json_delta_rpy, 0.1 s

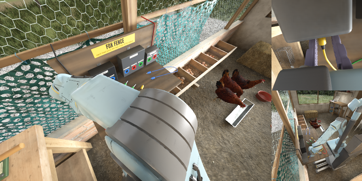R -99 607 71, 0 42 -91, 100 0 0, 25. Camera -18 240 507, 33 43 -84, 80 -60 0

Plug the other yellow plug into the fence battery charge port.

{"arm": {"position": {"x": 2.7, "y": -3.6, "z": 6.4}, "rotation": {"roll": 0.0, "pitch": 0.0, "yaw": -0.5}}}
